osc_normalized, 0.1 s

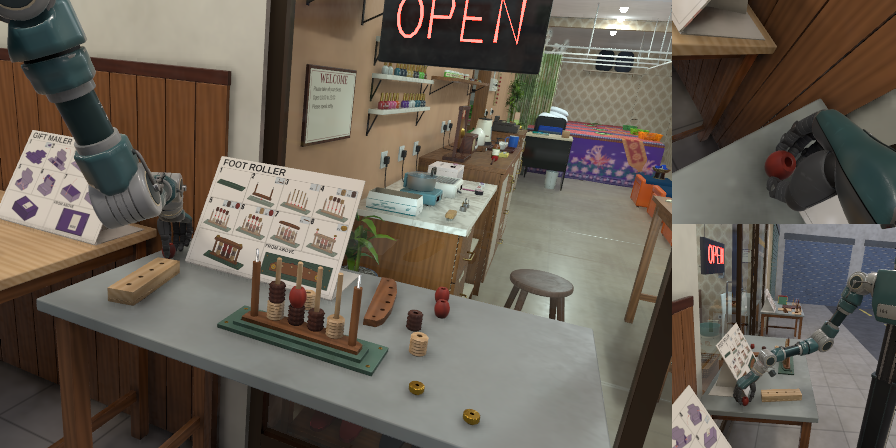R 536 -395 24, 1 -1 -100, 96 -27 1, 28, tips 15 25 124, 21 69 125, 4 68 125, -13 64 122, -28 66 109. Base. Camera -784 -303 504, 88 -38 -28, -37 -93 9

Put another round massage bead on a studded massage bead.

[0.003, 0.000, 0.040, 0.000, 0.000, 0.000, 0.72, 0.000, 0.000, 0.000, -0.005, -0.014, -0.005, 0.000, -0.007, -0.002, 0.000, 0.000, 0.000, 0.000, 0.000, 0.000, 0.000, 0.000, 0.000]
